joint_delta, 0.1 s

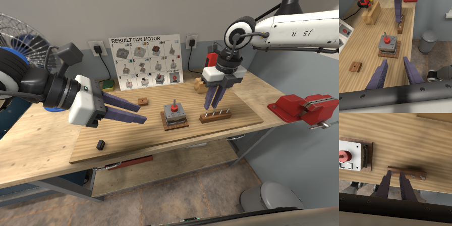R joints 122 43 -118 99 -71 79 43, 483 -227 1008, 6 0 -100, 11 -99 0, 25. L joints 63 50 -44 130 -92 75 5, 409 58 1070, 27 -65 -70, -92 -38 -1, 47. Torso joints 361. Base. Camera 150 -10 1331, 69 -9 -72, -12 -99 0

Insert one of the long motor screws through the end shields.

R489482504485523516500500 L499503503495512503490500 B500500500
